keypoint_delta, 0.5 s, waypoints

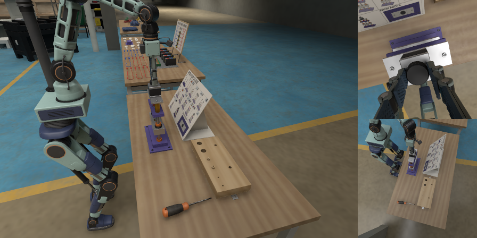R -118 350 917, 1 100 0, 25 0 -97, 38. Base. Camera 699, 0 53 85, 100 0 0

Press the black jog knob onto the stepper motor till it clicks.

R500502500503499488497499511 B500500500
